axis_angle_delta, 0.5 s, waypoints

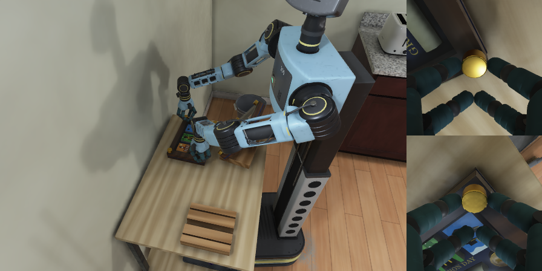R 471 -357 64, -2 5 -100, -84 -54 0, 24, tips 18 -20 131, 19 21 131, -19 9 128, -19 -8 128. L 405 -65 64, 3 4 -100, -70 72 0, 23, tips 19 20 131, 19 -20 131, -19 -8 127, -19 8 127. Base. Camera 386 748 1089, 0 -68 -73, -100 2 -2

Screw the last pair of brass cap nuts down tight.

right position: -0.8 -1.8 0.2; rotation: -0.01 0.00 1.00 65.9; gripper: 3.6; thumb: 0.0 -0.6 0.0; index: 0.0 0.5 0.0; middle: 0.0 1.6 0.2; ring: 0.0 -1.7 0.3
left position: -1.9 0.5 0.0; rotation: 0.00 -0.01 1.00 65.0; gripper: 3.6; thumb: 0.0 0.7 0.0; index: 0.0 -0.7 0.0; middle: 0.0 -1.7 0.4; ring: 0.0 1.8 0.4
base: 0.0 0.0 0.0
